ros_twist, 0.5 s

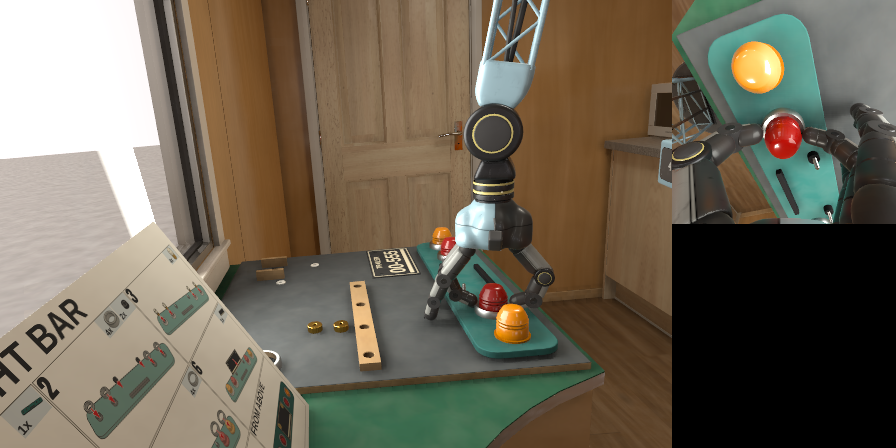R 485 117 38, 1 1 -100, 99 -11 0, 48, tips 0 -38 158, 30 95 176, 0 34 161, -30 95 177. Base. Camera 550 847 381, 24 -94 -26, -97 -22 -9

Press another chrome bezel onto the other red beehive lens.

twist: {linear: {x: 0.001, y: 0.001, z: 0.015}, angular: {x: 0.00, y: 0.00, z: 0.00}}
gripper: {position: 0.032}
thumb: {thumb_x: 0.000, thumb_y: -0.036, thumb_z: 0.014}
index: {index_x: 0.000, index_y: 0.000, index_z: 0.000}
middle: {middle_x: 0.000, middle_y: 0.058, middle_z: 0.030}
ring: {ring_x: 0.000, ring_y: 0.000, ring_z: 0.000}
cmd_vel: {linear: {x: 0.000, y: 0.000}, angular: {z: 0.000}}
